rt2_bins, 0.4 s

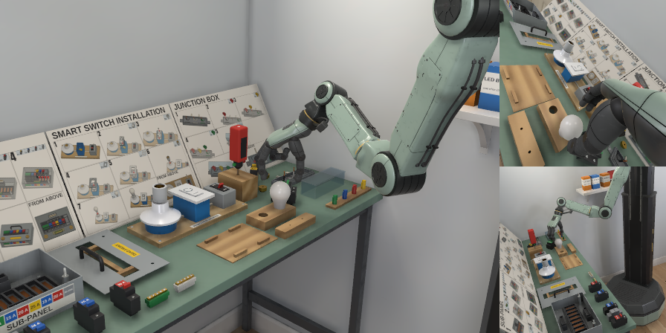R 455 -406 929, 0 0 -100, 100 -3 0, 76, tips 19 8 149, 31 104 150, 8 104 150, -13 48 80. Base. Camera 292 1089 1518, 16 -92 -35, -98 -17 2

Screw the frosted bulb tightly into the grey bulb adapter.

0 128 127 111 128 128 128 87 128 128 128 128 128 128 128 128 128 128 128 128 128 128 128
